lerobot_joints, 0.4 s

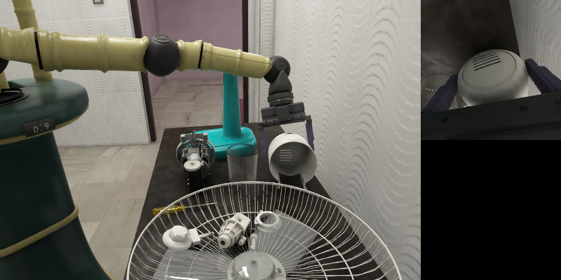R joints -68 95 -67 24 -140 -75 -70, 515 519 818, 39 -31 -87, 81 57 16, 108. Torso joints 712. Camera 865 -138 1181, -64 65 -41, 73 68 -6
{"j1.pos": -67.9, "j2.pos": 94.9, "j3.pos": -67.2, "j4.pos": 24.0, "j5.pos": -139.7, "j6.pos": -74.9, "j7.pos": -69.6, "grip.pos": 98, "t1.pos": 712.2}

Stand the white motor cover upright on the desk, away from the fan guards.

{"j1.pos": -70.1, "j2.pos": 92.3, "j3.pos": -67.5, "j4.pos": 26.9, "j5.pos": -139.8, "j6.pos": -76.0, "j7.pos": -70.7, "grip.pos": 89, "t1.pos": 712.2}
